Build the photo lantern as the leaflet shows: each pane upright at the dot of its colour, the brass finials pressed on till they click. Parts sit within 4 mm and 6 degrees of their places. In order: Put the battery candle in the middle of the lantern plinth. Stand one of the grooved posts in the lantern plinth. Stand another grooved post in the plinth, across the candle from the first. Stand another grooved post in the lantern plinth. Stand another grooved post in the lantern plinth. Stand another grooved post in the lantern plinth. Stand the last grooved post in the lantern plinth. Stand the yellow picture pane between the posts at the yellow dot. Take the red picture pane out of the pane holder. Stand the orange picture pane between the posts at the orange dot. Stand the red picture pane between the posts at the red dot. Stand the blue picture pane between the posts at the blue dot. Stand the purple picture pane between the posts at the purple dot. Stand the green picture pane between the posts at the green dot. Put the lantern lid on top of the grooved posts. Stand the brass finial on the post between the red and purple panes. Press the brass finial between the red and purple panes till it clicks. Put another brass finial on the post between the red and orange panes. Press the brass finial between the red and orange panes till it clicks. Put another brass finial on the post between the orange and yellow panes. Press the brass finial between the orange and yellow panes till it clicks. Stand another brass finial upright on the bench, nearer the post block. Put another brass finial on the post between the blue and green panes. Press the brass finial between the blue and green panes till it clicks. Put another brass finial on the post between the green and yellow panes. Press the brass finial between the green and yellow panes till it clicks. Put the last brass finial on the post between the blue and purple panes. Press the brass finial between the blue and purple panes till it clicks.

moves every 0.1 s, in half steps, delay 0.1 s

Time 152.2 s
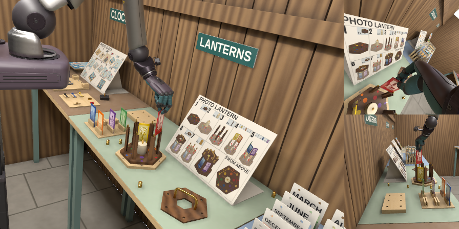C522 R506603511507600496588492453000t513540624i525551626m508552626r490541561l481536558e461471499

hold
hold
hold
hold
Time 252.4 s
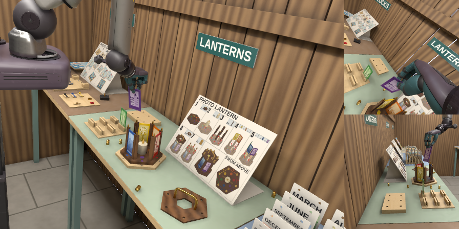C522 R480587524509593535524464590000t515539624i524552625m504551625r490540562l481535559e462464474

R567460403480460502500
R566476408476462502500
R559506416474462502500
R550536429472464503500
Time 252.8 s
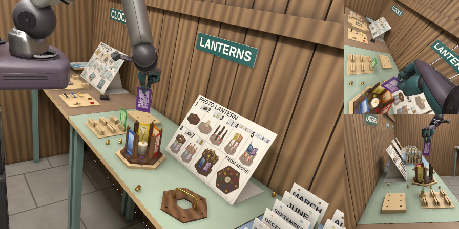C522 R490585509501597523503476597000t515539624i524552625m504551625r490540562l481535559e457460469

R534564455472466501500
R520576476472468499500
R507574491480478498500
R500560498488488497500
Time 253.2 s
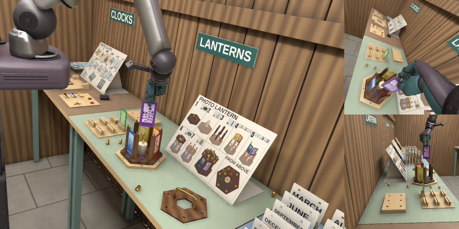C522 R494598504499600509486491599000t515539624i524552625m504551625r490540562l481535559e466468474

R498536498
R496516500
hold
R498500500
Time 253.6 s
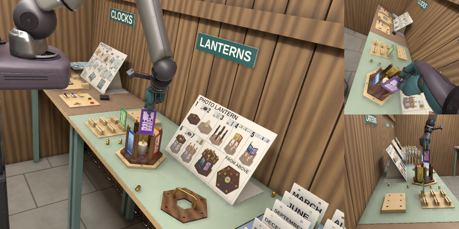C522 R494601504499600508485492599000t515539624i524552625m504551625r490540562l481535559e468471475

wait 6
R496500500
hold
hold
R498498498500498500500
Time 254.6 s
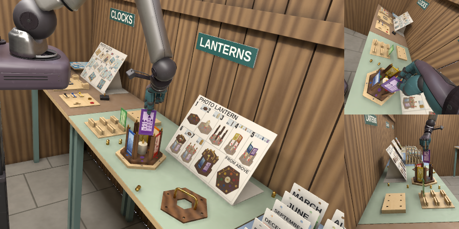C522 R494601504499600508485492599000t515539624i524552625m504551625r490540562l481535559e468471475

hold
hold
R498500500
R498502500500498500500
hold
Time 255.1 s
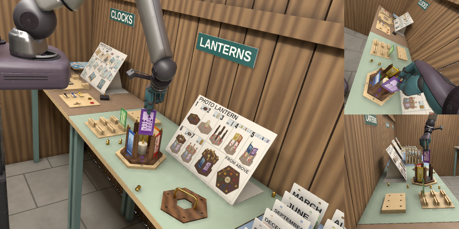C522 R494601504499600508484492598000t515539624i524552625m504551625r490540562l481535559e469471475

R498504498
R500504498
R500506498
R500506500
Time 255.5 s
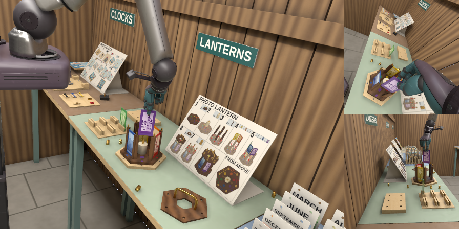C522 R494602504499600508484492598000t515539624i524552625m504551625r490540562l481535559e469472475

R498506500
R498504498
R498502498
hold
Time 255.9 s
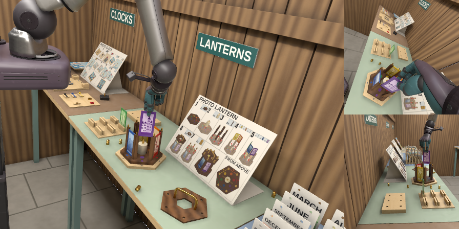C522 R494603504499600508484492598000t515539624i524552625m504551625r490540562l481535559e470472475

hold
R498524498
R498548498
R498570498
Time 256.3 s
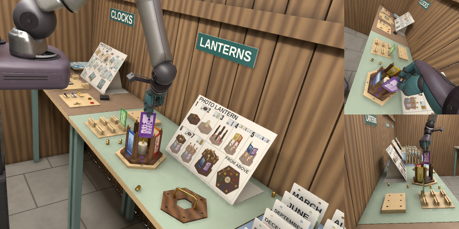C522 R494607504499600508484492598000t515539624i524552625m504551625r490540562l481535559e472475475

R498580500e547566488
R498586500
R496586498
R498576498
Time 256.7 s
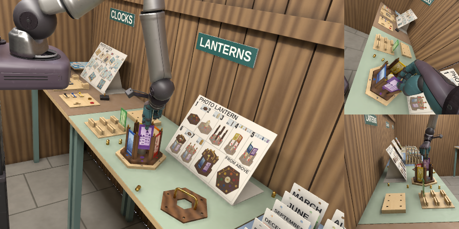C522 R494623504499600508484492598000t515539624i524552625m504551625r490540562l481535559e480487473

R496562498
R498540500
hold
hold
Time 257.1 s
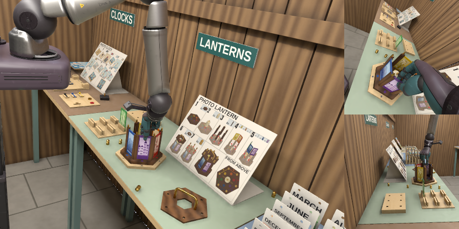C522 R494630504499600508484492598000t515539624i524552625m504551625r490540562l481535559e484495473

hold
Rt502519492i498492496m501491495l500499501
Rt501507498i499497499m500497499l500500501
Rt500499500i500501500m500501500l500501500
Rt500497500i500503500m500503500l500501499
Rt500495500i500505500m499505500
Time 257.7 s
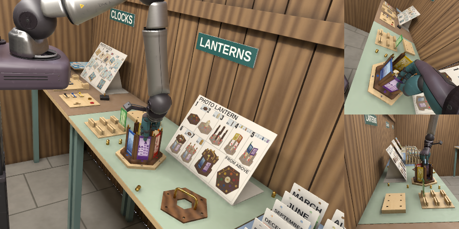C522 R494630504499600508484492598002t515536624i524554625m503553625r490540561l480536559e484495473

Rt500487500i501515500m500516500r500500502l500501500
Rt500490500i500513500m502514500
Ri500509500m503509500
Rt500499500r500500502l500501500
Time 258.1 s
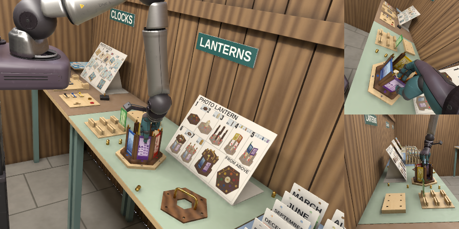C522 R494630504499600508484492598026t515526624i524567625m505567625r490540563l479537559e484495473

Rr500500502l500501500
Rm501500500r500500502l500501500
R498498498l500501500
R498494498r500500501l500501500
R498472500500502500500l500501500
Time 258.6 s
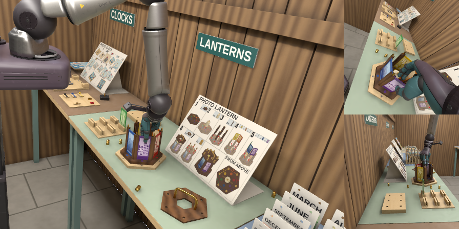C522 R494629504499600508484492598026t515526624i524567625m506567625r490540566l479538559e484495473

R496448504500506500500l500501501
R488426525500518500500
R475416551500530500500
R463424580500536500500e452424506
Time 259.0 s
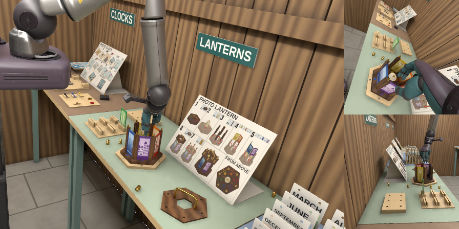C522 R492619508500600508493492599026t515526624i524567625m506567625r490540566l479539560e479484474

R455440597500540500500e457440514
R450458607500540500500
R446468611500542500500
R444476614498540500500
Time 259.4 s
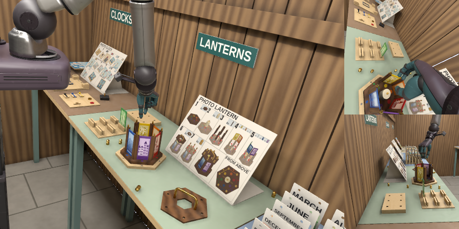C522 R485610526502600508517492598026t515526624i524567625m506567625r490540566l479539560e472475478

R444482614498542500500
R444484614500542500500
R446486613500542500500
R446488613500542500500
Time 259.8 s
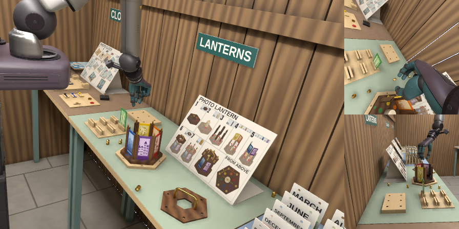C522 R475608546502600506540493591026t515526624i524567625m506567625r490540566l479539560e462472499

R448496615500542500500
R448510613500544498500
R450528609500544498500
R457554594500542498500
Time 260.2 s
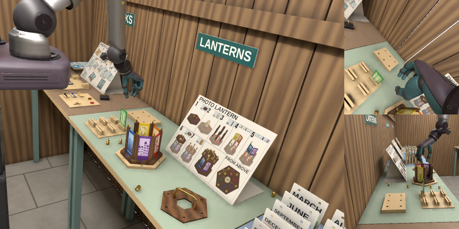C522 R465610568504600505564494577026t515526624i524567625m506567625r490540566l479539560e443473522

R467580573500542500500
R480598544500538500500
R492600521500530498500
R498588504502518498500
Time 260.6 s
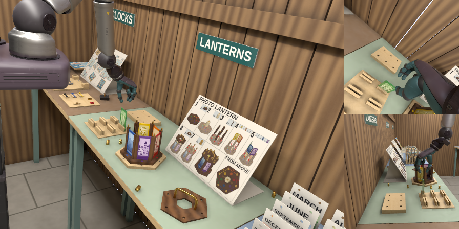C522 R462627576504600503578494562026t515526624i524568625m506567625r490540566l479539560e432488540

R500568498
R500542498
R500518498500502500500
hold
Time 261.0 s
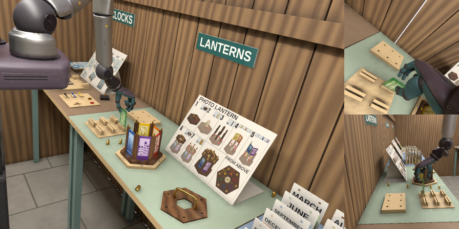C522 R462634576505600504580494560026t515526624i524568625m506567625r490540566l479539560e433497544

hold
R500498496
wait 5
R500498496
hold
hold
R500500498t500504500i500497500m500495500
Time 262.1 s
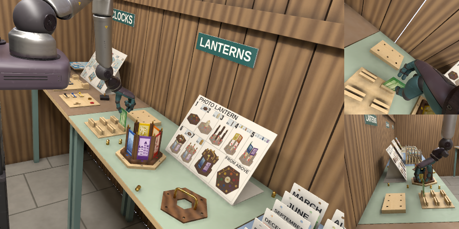C522 R462634576505600504580494560026t515526624i524568625m506567625r490540566l479539560e433497544

hold
R500500496i500497500m500495500
R500500496t500503500i500497500m500495500
Ri500497500m500495500
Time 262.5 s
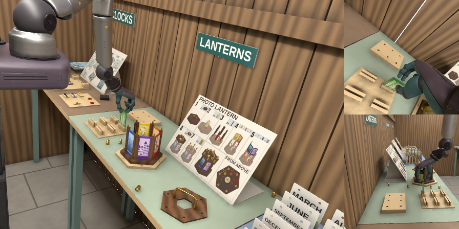C522 R462634576505600503580494560017t515530624i524564625m506561625r490540566l479539560e433497544

Rt500503500i500497500m500495500
Rt500503500i500496500m500495500
Rt500503500m500495500
Rt500503500i500496500m500495500
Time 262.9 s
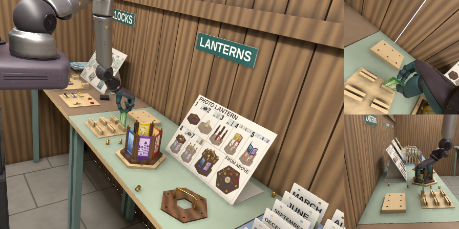C522 R462634576505600504580494560008t515534624i524560625m506555625r490540566l479539560e433497544

Rt500503501i500496501m500496500
Rt500503501
Rt500504500i499495500m500499500
Rt500502499m500499499
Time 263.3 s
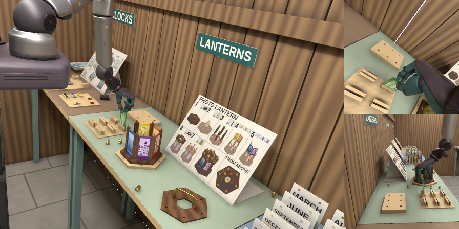C522 R462634576505600504580494560003t515536625i524555626m507552626r490540566l479539560e433497544

Rt501512496i499494498m499493497r500500499l500500499
Rt502521492i498491496m499488494r500500497l501500497
Rt503528487i497488494m498485491
Rl502497500
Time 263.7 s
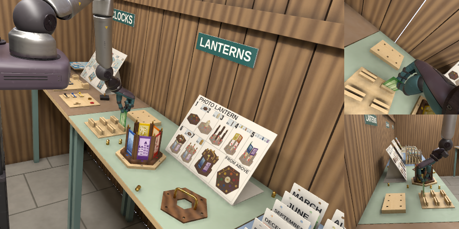C522 R462634576505600503580494560000t515539624i523551624m508551625r490540563l479539557e433497544

Rl502498500
Rt503526488i498490495l502498501
Rm497488493l502498502
hold
Rm497487493
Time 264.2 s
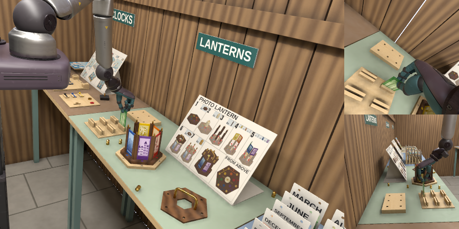C522 R462634576505600504580494560000t516539624i523552624m509551625r490540563l481535560e433497544

hold
hold
hold
hold
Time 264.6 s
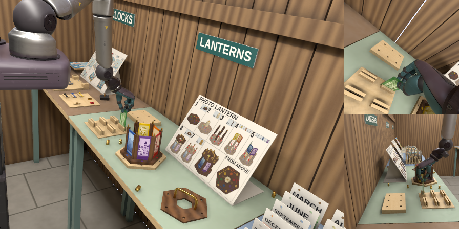C522 R462634576505600504580494560000t515539624i523552624m504551626r490540563l481535560e433497544

R500472496
R500440496
R500404498
R500382498
R500368498
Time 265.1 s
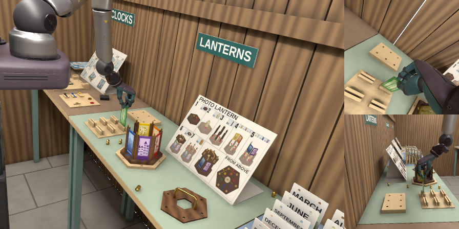C522 R462621576505600504580494560000t515539624i523552624m504551625r490540563l481535560e429485539

R498364496
R500364496
R500370496
R500390498
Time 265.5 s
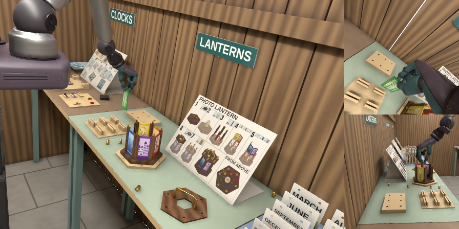C522 R462600576505600504580494560000t515539624i523552624m504551625r490540563l481535560e418467528

R498416498
R498450498
hold
R500492496
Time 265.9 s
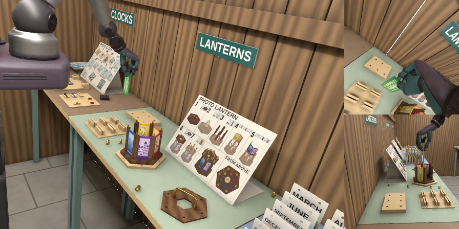C522 R462587576505600504580494560000t515539624i523552624m504551625r490540563l481535560e409461522

hold
hold
hold
hold
R504494480502508496500
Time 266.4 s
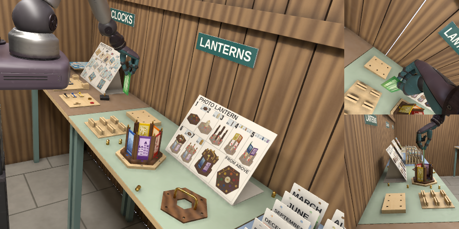C522 R462586576505600504580494560000t515539624i523552624m504551625r490540563l481535560e409461522

R510490459505516491500
R516486434507526487500
R520482418509534485500
R524480409507540485500e473490488
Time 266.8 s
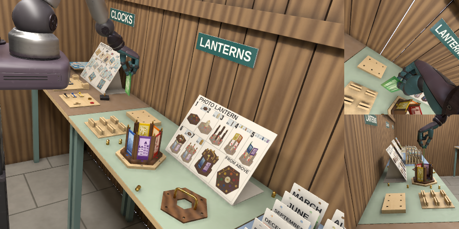C522 R465584565513599506588486545000t515539624i523552624m504551625r490540563l481535560e407459519

R525478405507542485500e471490489
R527478403503544488500
R529480401501544490500
R531484399499544494500
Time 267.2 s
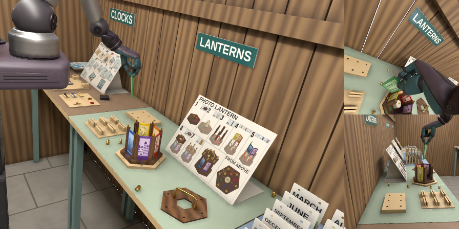C522 R471580549521598504595478521000t515539624i523552624m504551625r490540563l481535560e403457517

R531490399500544498500
R531504401498544504500
R531518405499544508500
R526542417499544512500
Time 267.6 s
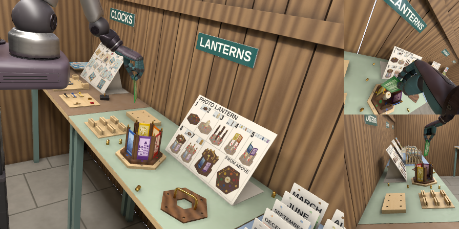C522 R476582532519598498598481495000t515539624i523552624m504551625r490540563l481535560e405456516

R524560432501544514500
R516576456501542516500
R510582473503538516500
R505576487503526514500e537556557
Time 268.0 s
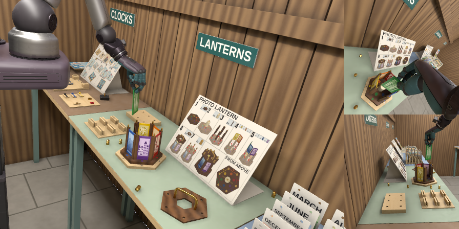C522 R478593525510599496596489474000t515539624i523552624m504551625r490540563l481535560e412463525

R501562492501516508500e521550550
R499536494
R498516496
hold
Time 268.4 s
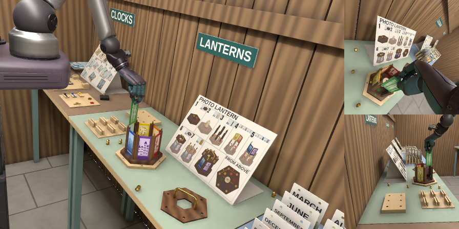C522 R478601525507600496594492467000t515539624i523552624m504551625r490540563l481535560e415470532

hold
hold
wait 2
R500500496502498500500
R500502496
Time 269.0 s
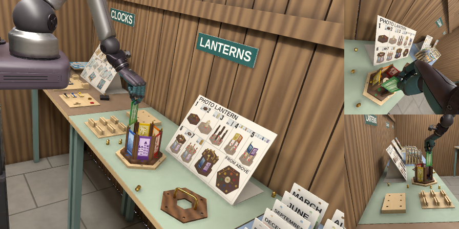C522 R479601525507600496594492468000t515539624i523552624m504551625r490540563l481535560e415470532

R500504496
R500504498
R500504498
R500506498
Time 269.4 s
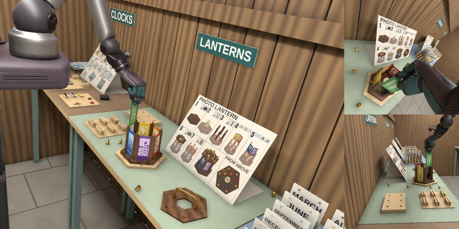C522 R479602525507600496594493468000t515539624i523552624m504551625r490540563l481535560e415471533

R500506496
R500506496
R500504496
hold
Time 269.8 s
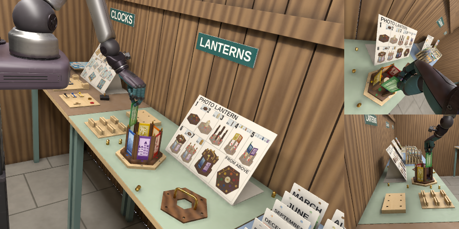C522 R479603525507600497594493468000t515539624i523552624m504551625r490540563l481535560e415472534

hold
hold
R500522496
R500548496
R498570496
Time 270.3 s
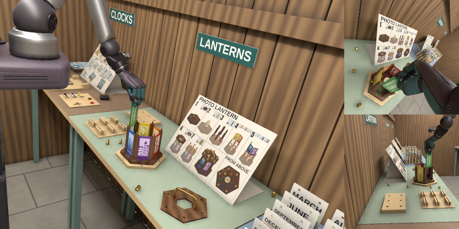C522 R479607525507600497594493468000t515539624i523552624m504551625r490540563l481535560e415476537

R498580496
R498586496
R500586496502500502500
R500578496
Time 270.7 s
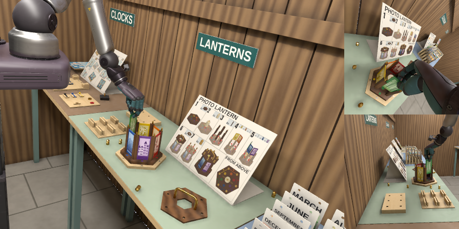C522 R479619525507600496594493468000t515539624i523552624m504551625r490540563l481535560e416491546

R500564496
R498540496
hold
hold
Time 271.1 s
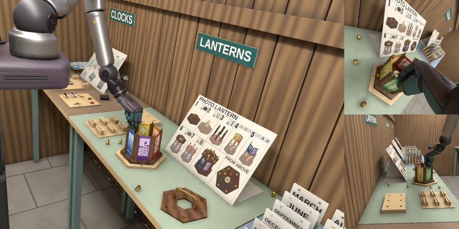C522 R479630524506600497594493468000t515539624i523552624m504551625r490540563l481535560e420499549

hold
Rt502520492i498492497m501490495l500500501
Rt501507498i499497499m500497499l500500501
Rt500499500i500501500m500501500l501500500
Rt500497500i500503500m499503500l501500500
Rt500495500i500505500m499505500
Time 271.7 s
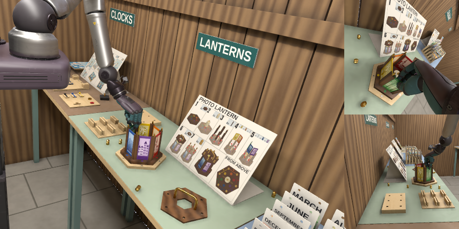C522 R479630524506600497594494468000t515538624i523554625m504552626r490540563l481535560e420499548

Rt500484500i501516500m500519499r500500501l500501500
Rt500486500m502517499r500500502
Rt500491500m502512500l499503498
Rm502503500r500500502l499503499
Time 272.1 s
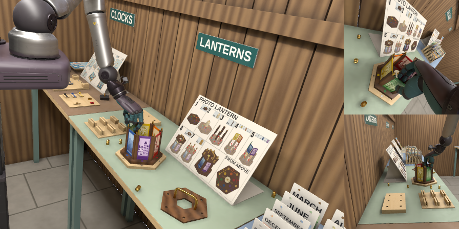C522 R478630524506600497594494468031t515523624i524569625m505570625r490540565l480536560e420499549

Rl499503500
Rm501500500l500501500
Rm501500500l500501501
R500494496500498500500l500501500
R500472496500496500500
R503446492500492500500
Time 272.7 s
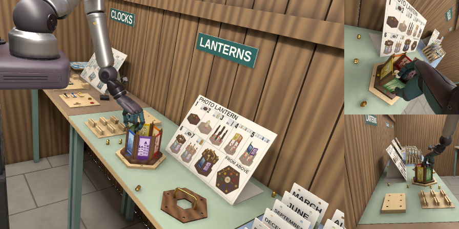C522 R479629524506600497595494468032t515523624i524570625m506570625r490540566l479539560e420497548

R514422477500480500500e528418453
R530414457500468500500e574404427
R552434431500458500500
R566462414502454500500
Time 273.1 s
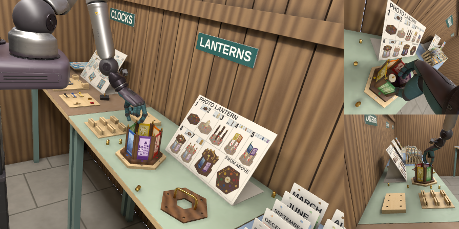C522 R482617520506600497598493481032t515523624i524570625m506570625r490540566l479539559e430483537

R573492403502452500500
R573510401502452502500
R573524399502452502500
R573532399502452502500
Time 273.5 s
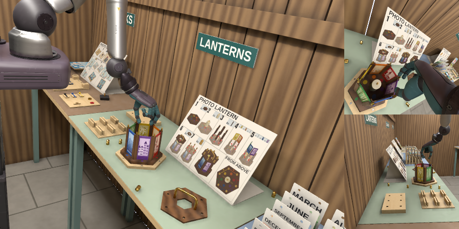C522 R496616502506600499599494512032t515523624i524570625m506570625r490540566l479539559e458482518

R575536397502452500500e621538358
R575536395502454500500e601542358
R575536395502454500500e582544364
R575536395502452500500e567548375
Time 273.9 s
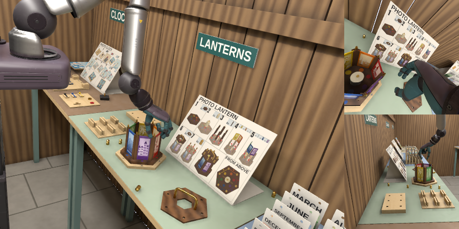C522 R510622485506600502592494539032t515523624i524570625m506570625r490540566l479539559e476488494

R575536397500452500500
R575536397500452500500
R573536397500452500500
R573536399500454502500
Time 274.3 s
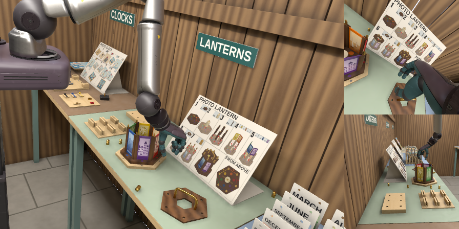C522 R523628468505600504577494564032t515523624i524570625m506570625r490540566l479539559e485498476

R569538403500454502500
R562540414500458500500
R540546438500468500500
R521548464498480500500
